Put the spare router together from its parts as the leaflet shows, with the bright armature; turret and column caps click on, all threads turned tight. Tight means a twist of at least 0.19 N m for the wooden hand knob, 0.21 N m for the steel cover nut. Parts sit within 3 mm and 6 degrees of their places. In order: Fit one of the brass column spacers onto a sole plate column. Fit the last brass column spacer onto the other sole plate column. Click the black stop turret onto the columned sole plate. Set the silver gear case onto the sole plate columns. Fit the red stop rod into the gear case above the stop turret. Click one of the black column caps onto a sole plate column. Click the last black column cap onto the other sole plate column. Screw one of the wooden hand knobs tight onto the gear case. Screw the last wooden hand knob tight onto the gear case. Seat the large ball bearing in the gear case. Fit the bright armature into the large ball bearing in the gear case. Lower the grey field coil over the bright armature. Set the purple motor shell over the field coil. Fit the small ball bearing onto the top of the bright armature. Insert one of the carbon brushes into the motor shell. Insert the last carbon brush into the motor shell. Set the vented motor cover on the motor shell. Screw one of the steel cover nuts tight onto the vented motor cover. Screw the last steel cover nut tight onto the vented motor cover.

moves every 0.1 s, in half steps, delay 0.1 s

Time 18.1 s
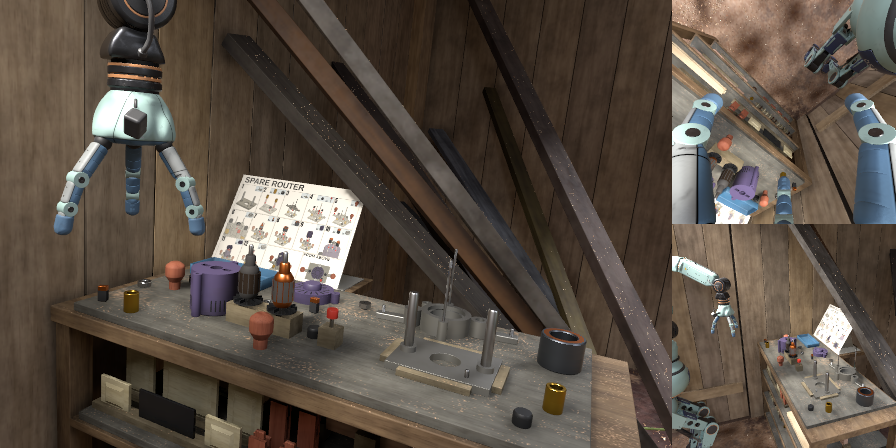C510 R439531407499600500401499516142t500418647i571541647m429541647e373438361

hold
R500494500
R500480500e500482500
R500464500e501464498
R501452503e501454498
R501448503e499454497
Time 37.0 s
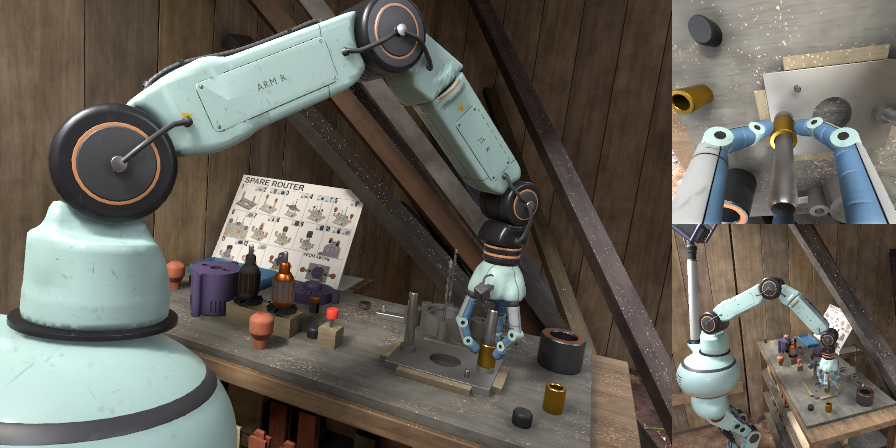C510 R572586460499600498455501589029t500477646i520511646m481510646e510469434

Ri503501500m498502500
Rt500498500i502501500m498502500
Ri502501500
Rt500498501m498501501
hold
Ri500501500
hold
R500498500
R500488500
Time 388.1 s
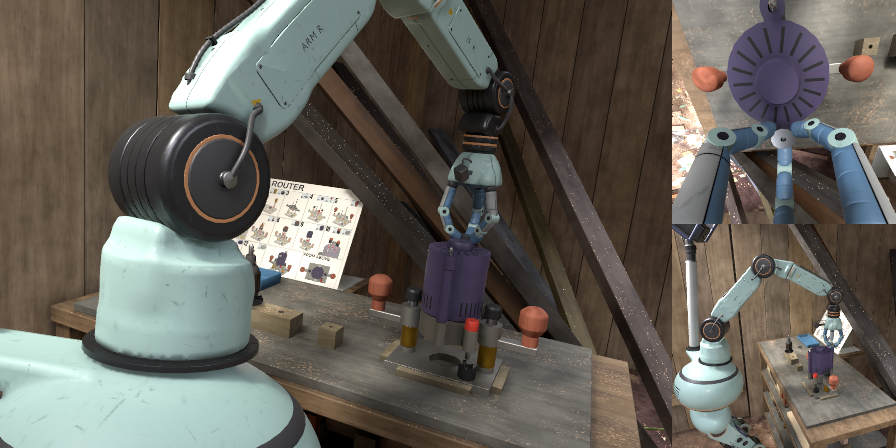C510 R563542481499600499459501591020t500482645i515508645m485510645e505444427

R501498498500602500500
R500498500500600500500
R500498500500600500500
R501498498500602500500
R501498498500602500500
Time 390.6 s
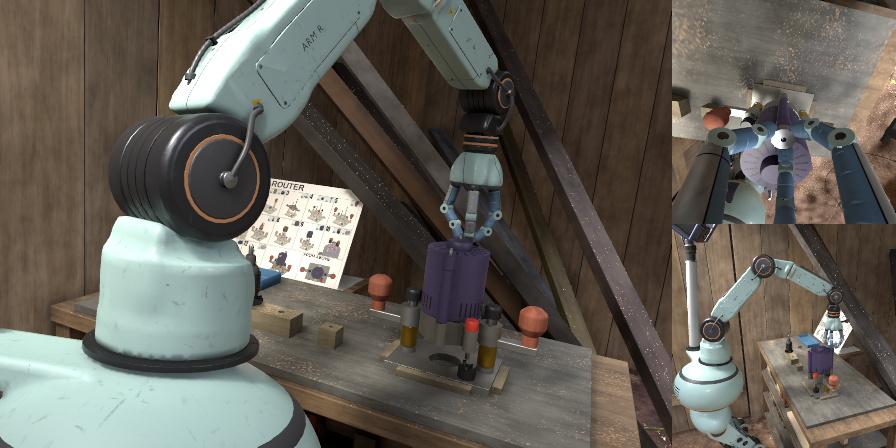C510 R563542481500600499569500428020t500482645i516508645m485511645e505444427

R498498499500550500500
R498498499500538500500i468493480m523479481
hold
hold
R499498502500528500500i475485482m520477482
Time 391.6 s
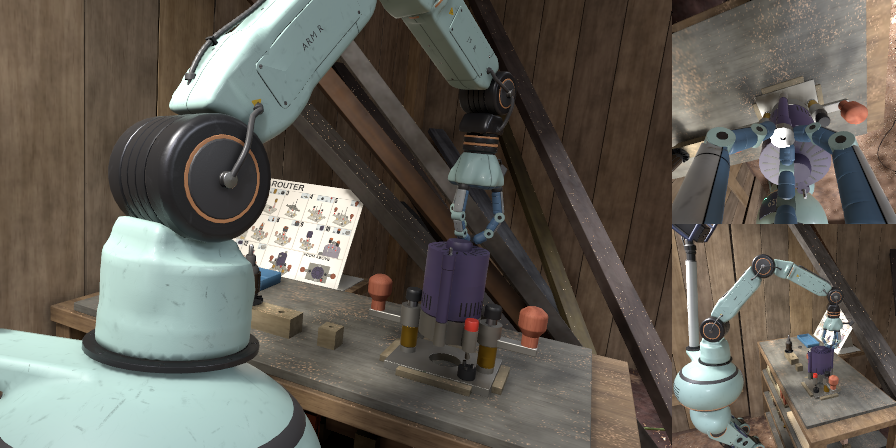C510 R563542481499600499528500404019t500481645i512512644m488511644e505444427

Rt500522488i476484482m518477482
hold
Rt500517492i481487488m517485487
Rt500506498i493496497m505493497
Rt500499500i501501500m499500500
R499498502500502500500t500497500i502502500m497501500
Rt500496500i502502500m497501500
hold
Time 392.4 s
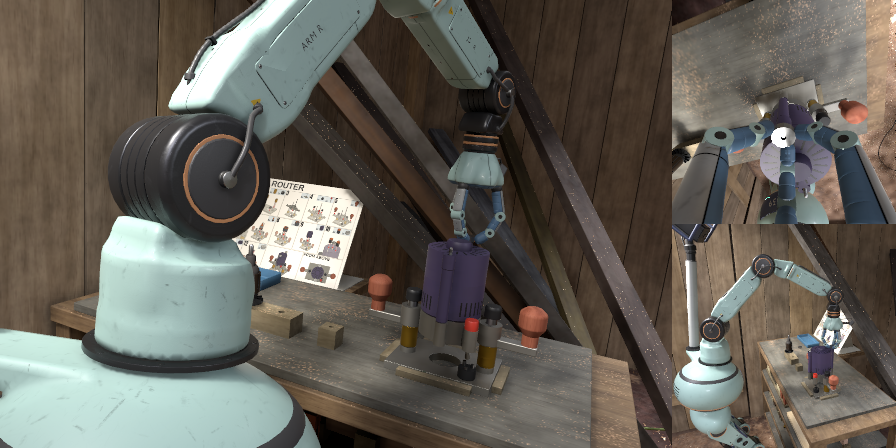C510 R563542481499600499527500404025t500478645i515514645m486513645e505444427

Rt500500499
Ri500500499
Rt500501500i502500500m498500500
Rt500498501i505500501m496500501
Ri505499501m495500501
Rt500497501i505499501m495500501
hold
R500498500m497500501
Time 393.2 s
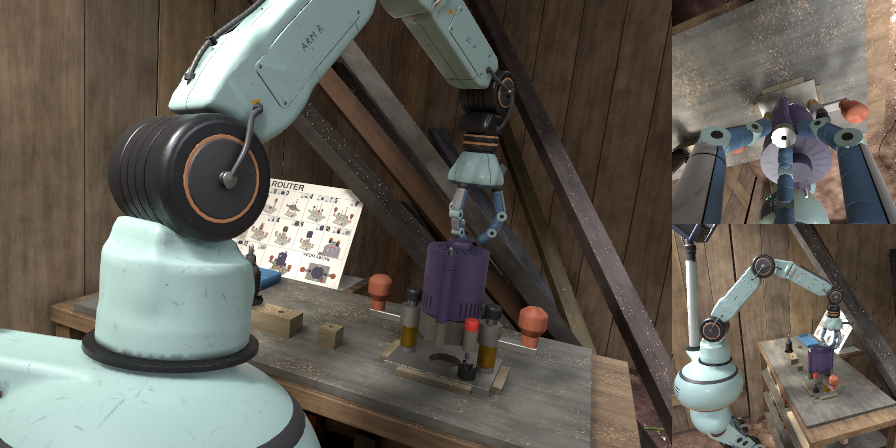C510 R563542481499600499527500404032t500475646i520514646m480513646e505444427

R500488500i502500501
R497476501
R488468505500490500500
R475470514500480500500t500498501i501500500m499501500
R455484527500468500500
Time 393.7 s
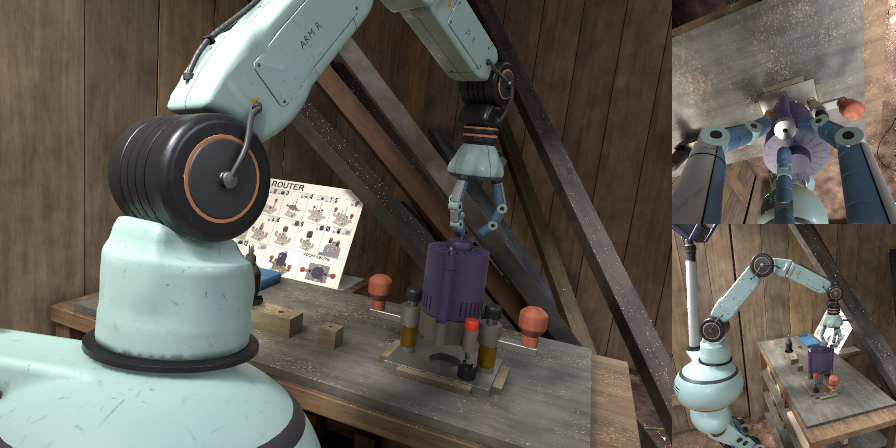C510 R562537482499600499530500405036t500474646i523513647m477513647e504443426

R436504537500456500500
R420522547500448500500m499500500
R413530552500442500500
R408534554500438500500
R408536554502438501500
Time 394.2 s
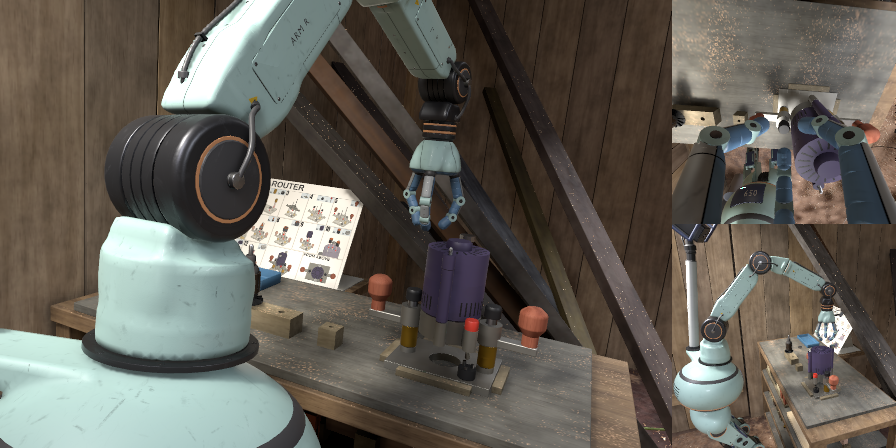C510 R544539492500600499566499425039t500472647i523513647m476514647e496441430

R408538552501438503500
R411538551499440502500
R408540552500438500500
R408538552502440501500
R408536552501440503500
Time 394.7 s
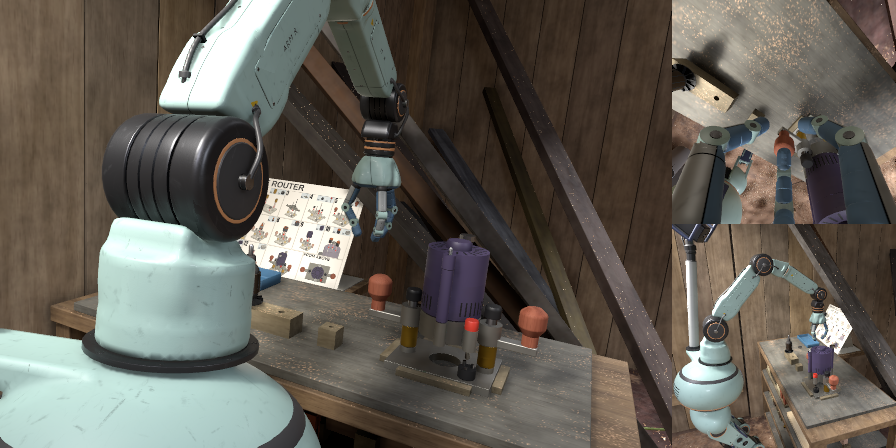C510 R519549506500600499597499474039t500472647i523513647m476514647e487444438

R411538551501440503500
R410538553502440501500
R408538552502438501500
R410538553500438500500
R410538553500440500500
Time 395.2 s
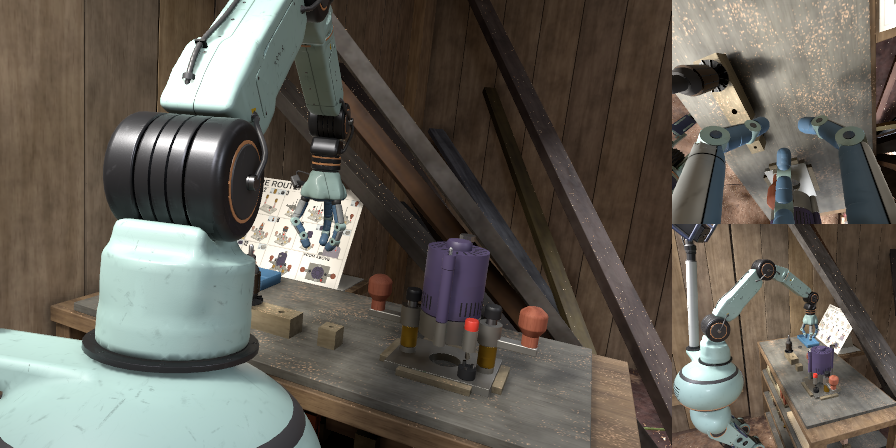C510 R494560520500600499595500531039t500472647i523513647m476514647e479451448

R408538552502440501500
R409538550502440501500
R411542551502438501500
R414548550501438503500
R421554545501442503500
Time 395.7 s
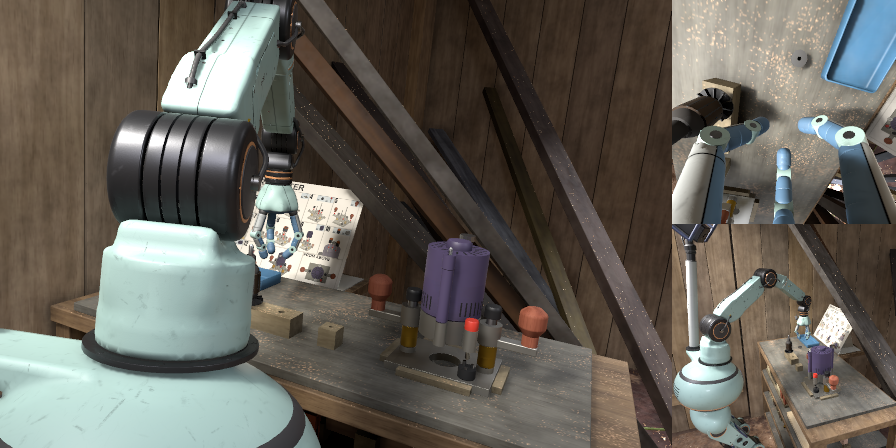C510 R469570533500600499562501578039t500472647i524513647m476514647e468464459

R431560539502446501500
R450560528502452501500
R470554519502462501500
R487542509502478501500
R496530503500490500500
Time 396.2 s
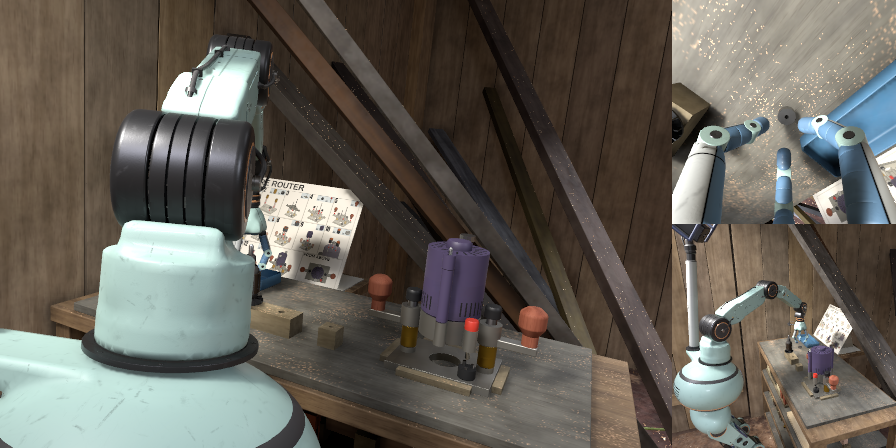C510 R453586542500600499520501598039t500472647i524513647m476514647e460481467

R500516500500496500500
hold
hold
hold
hold
R500512500
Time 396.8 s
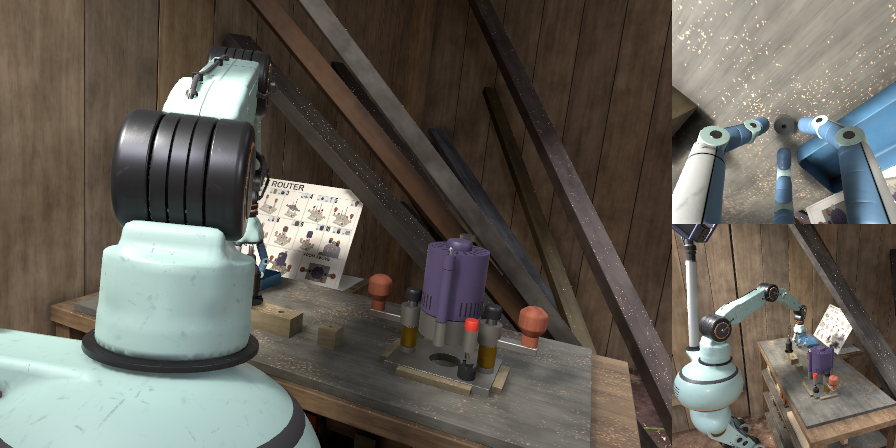C510 R453590543500600499515501599039t500472647i524513647m476514647e459484468

R502524501
R502530501
R502526501500502500500
R500516500
R500506500
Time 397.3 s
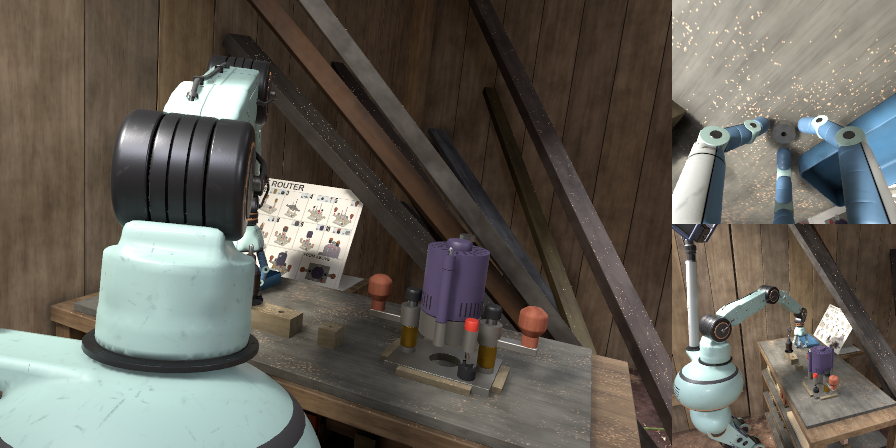C510 R453595543500600499515501599039t500472647i524513647m476514647e459488469

hold
Rt500507500i494497500m505497500
Rt500513500i489494500m511494500
Rt500513500i489494500m511494500
Rt500504499i495497499m510494499
Rt500504497i495496496m503498497
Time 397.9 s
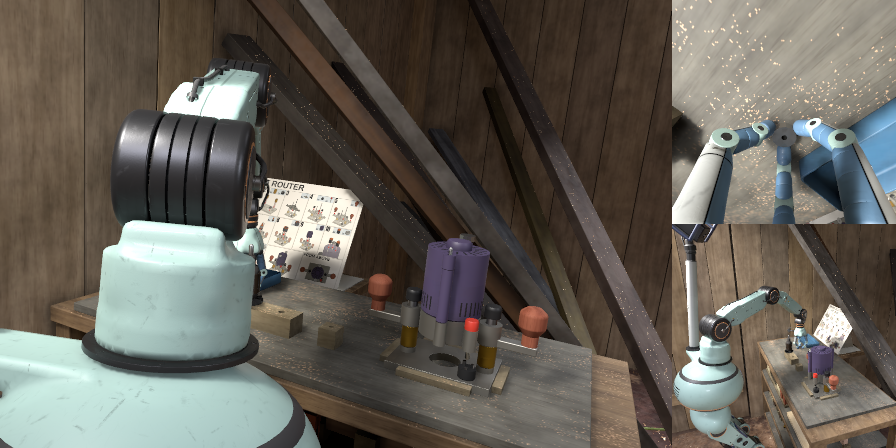C510 R453596543500600499516501599023t500481648i517511648m483510648e459488469

Rt500508496i491493494m507496495
Rt500510496i489493494m508496495
Rt500509496i490493495
hold
hold
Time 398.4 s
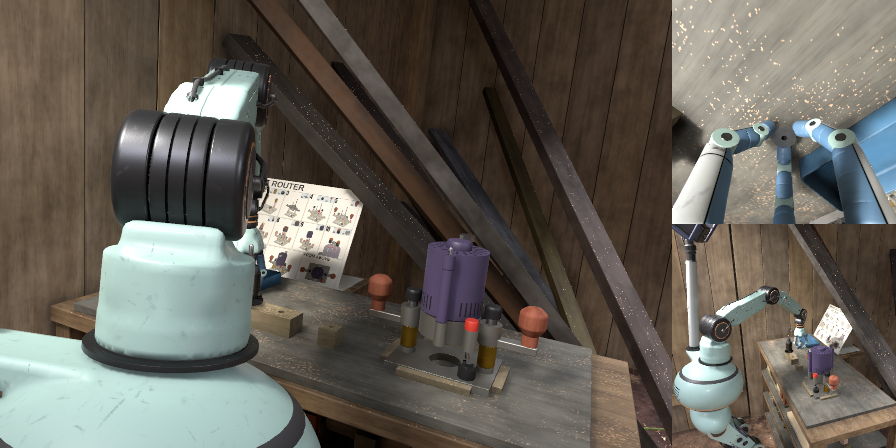C510 R453596543500600499516501599022t500482647i517510647m484510646e459488469

R500488500500498500500
R502474496500496500500
R513458487500486500500
R529450474500476500500
R545446460500470500500
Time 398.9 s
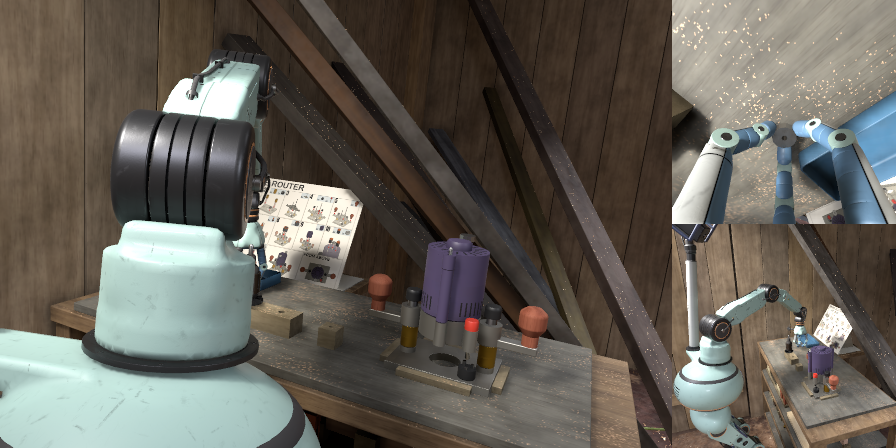C510 R455589541500600499508501600022t500482647i517510647m484510646e461480466

R555448449500466500500i490492494m508494495
R560450443500462500500
R561456441498462499500t500510496i489491494m509494495
R561460441498464499500t500511495i488490493m510493495
R563460442498464499500t500512495i487490493m511493495
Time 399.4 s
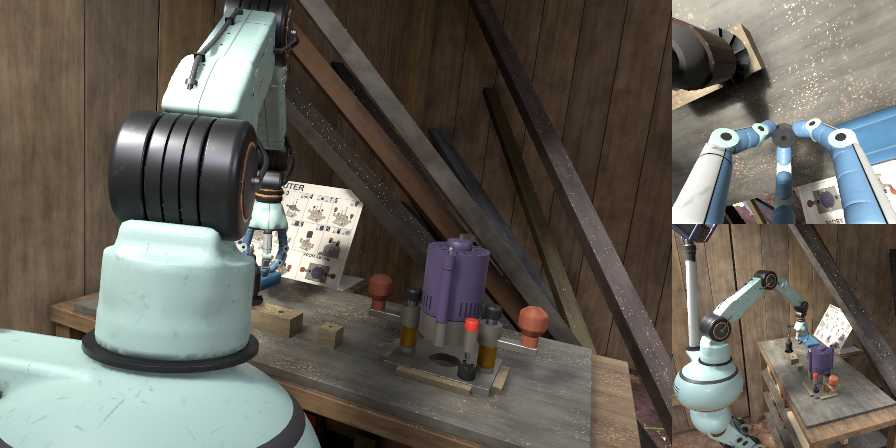C510 R469577528499600500479500598021t500481647i516510646m484509646e468463458

R563458442498462499500
R563460442498462499500
R563460442498464499500t500512494m511493494
R564460440498464499500
R564460440500464500500
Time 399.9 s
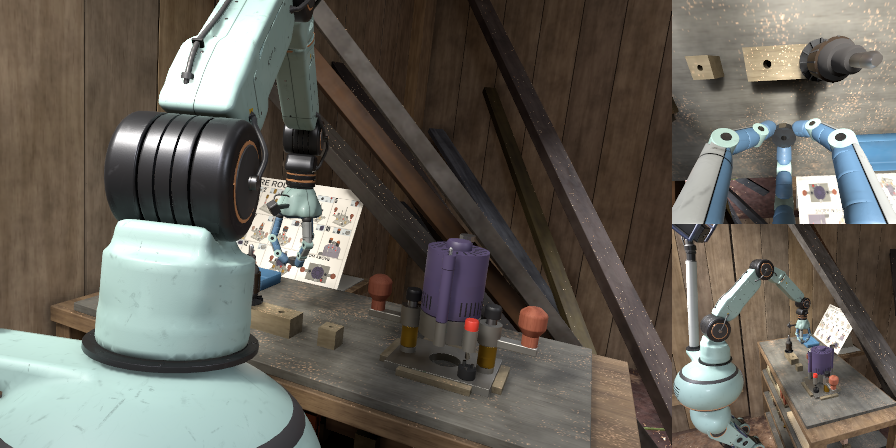C510 R488565511500600500444500583021t500482647i516510646m484509646e477447444

R564460440500462500500
R561460441498462499500
R563460442498462499500
R563462442498464499500
R564462440498464499500
